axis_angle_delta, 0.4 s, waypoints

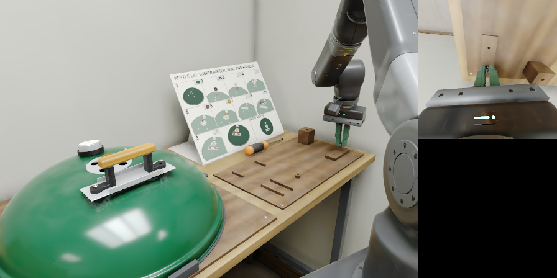R 552 -410 43, 6 -13 -99, 89 45 0, 8. Camera -78 359 410, 84 -40 -36, -44 -90 -2

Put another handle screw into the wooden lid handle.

position: 0.9 12.0 3.9; rotation: 0.08 0.14 0.99 25.2; gripper: 0.0
